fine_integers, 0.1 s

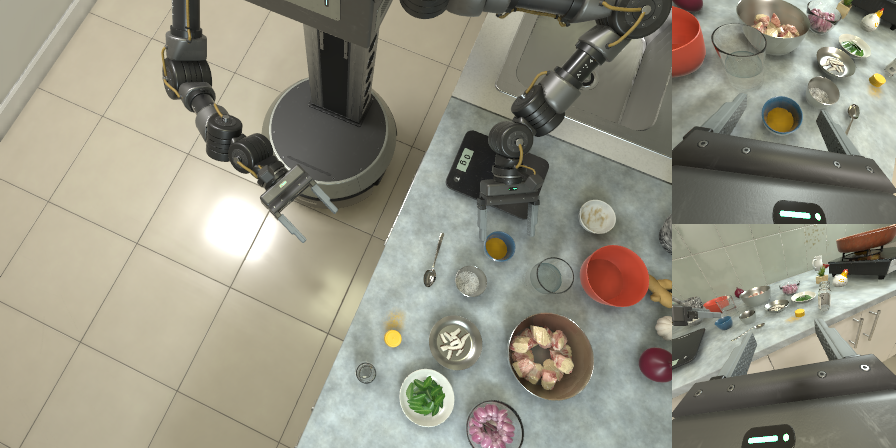R 532 236 134, 36 92 -13, 93 -36 1, 82. L 365 625 81, 74 42 -53, 50 -87 0, 98. Camera 740 381 1101, -22 -11 -97, -42 91 0
53250,23601,13363,-15870,-10972,-14049,8200,36509,62489,8102,-24636,-6571,-13652,9800

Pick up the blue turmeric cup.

53254,23590,13332,-15874,-10973,-14047,8200,37324,62740,6492,-24591,-6584,-13611,9586
